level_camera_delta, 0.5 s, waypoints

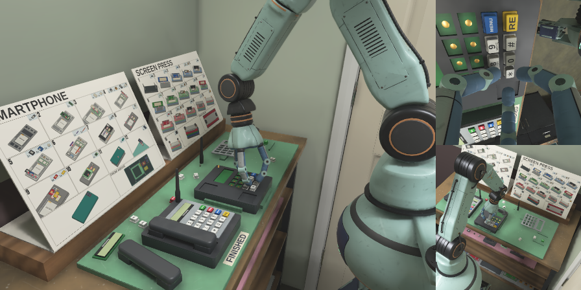R 100 455 786, 19 95 -26, 56 -32 -77, 23, tips 0 -20 147, 17 10 146, -17 10 146. Base. Camera 526, 1 41 91, 100 -2 0

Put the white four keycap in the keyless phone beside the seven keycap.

R495496499507499496501t500499500i500499500m500500501 B500500500
